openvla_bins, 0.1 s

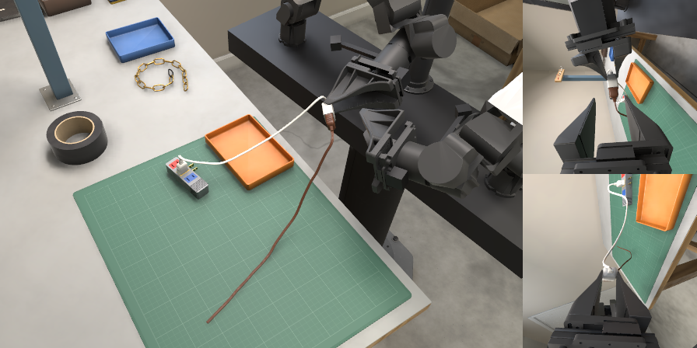R 130 -129 894, -63 74 -21, 38 54 76, 23. L 183 -86 829, -75 -34 57, 28 62 74, 50. Camera 783, 1 -63 -77

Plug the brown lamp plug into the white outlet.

128 132 128 127 133 123 46 131 131 126 128 127 123 170
